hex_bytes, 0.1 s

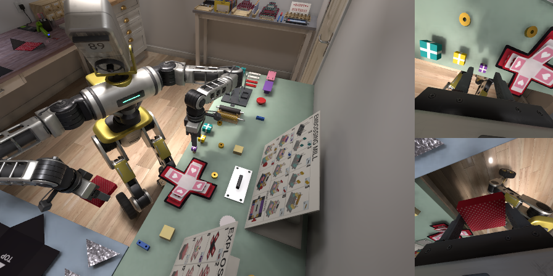R -364 669 374, 13 95 28, -91 0 42, 86. L -30 678 638, 1 100 0, -28 1 -96, 46. Base. Camera 774, 2 72 69, 100 -2 0

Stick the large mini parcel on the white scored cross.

8008008008008008003CD80F6ED7E17EF7E8817835800800800
